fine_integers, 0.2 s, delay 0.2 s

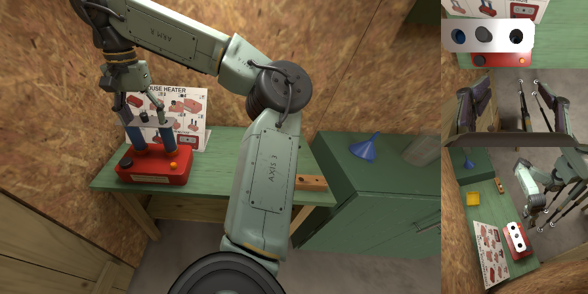R 605 257 1106, -1 0 -100, 1 -100 0, 90. Base. Head 5 43. Camera 239 7 1354, 73 6 -68, 9 -100 0
60491,25688,110596,31383,99,-141,8994,0,0,0,866,7438

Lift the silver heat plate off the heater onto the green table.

66787,31563,109868,31452,114,16,8994,-2,0,0,870,7437
